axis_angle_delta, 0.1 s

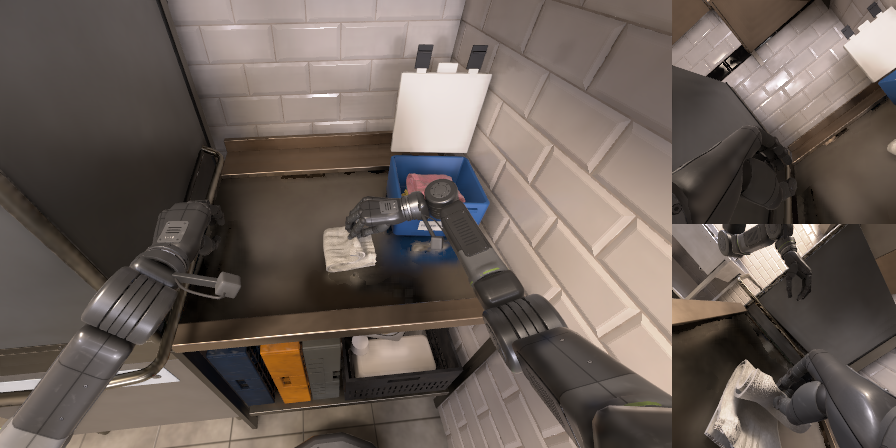R 558 -104 932, 22 48 -85, -7 87 48, 2, tips 15 38 124, 22 56 127, 2 55 127, -13 47 121, -28 49 109. L 463 178 1077, 61 -5 -79, -79 6 -61, 18, tips 15 -30 124, 21 -64 125, 4 -63 125, -13 -64 122, -27 -66 109. Base. Head -6 46. Camera 73 -8 1476, 69 -7 -72, -10 -100 0

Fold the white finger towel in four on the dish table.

right position: 0.1 -0.3 -0.3; gripper: 0.0; thumb: 0.5 3.7 -2.0; index: -0.3 -2.6 -1.2; middle: 0.3 -1.3 -0.7; ring: 0.0 0.0 0.0; little: 0.0 0.0 0.0
left position: 0.0 0.0 0.0; rotation: -1.00 -0.02 -0.01 0.1; gripper: 1.8; thumb: 0.0 0.1 0.0; index: 0.0 0.0 0.1; middle: 0.0 0.0 0.0; ring: 0.0 0.0 0.0; little: 0.0 0.0 0.0
base: 0.0 0.0 0.0
head: 0.1 0.0
